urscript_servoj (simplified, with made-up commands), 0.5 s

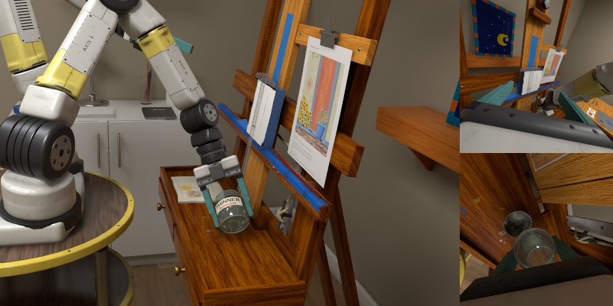R joints -60 43 -47 128 -22 18 146, 526 -112 888, 28 -39 -88, 91 -17 37, 76. L joints 15 -20 -26 135 66 72 65, 421 196 1258, 67 -70 -24, -71 -70 6, 110. Camera 211 -1227 1432, 24 92 -31, 97 -24 5
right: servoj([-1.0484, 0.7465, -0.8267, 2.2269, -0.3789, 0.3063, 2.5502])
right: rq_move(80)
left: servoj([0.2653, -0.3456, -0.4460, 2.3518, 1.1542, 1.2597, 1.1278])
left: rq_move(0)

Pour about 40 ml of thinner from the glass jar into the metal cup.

right: servoj([-1.1362, 0.8507, -0.8850, 2.1981, -0.3884, 0.3731, 2.5908])
right: rq_move(121)
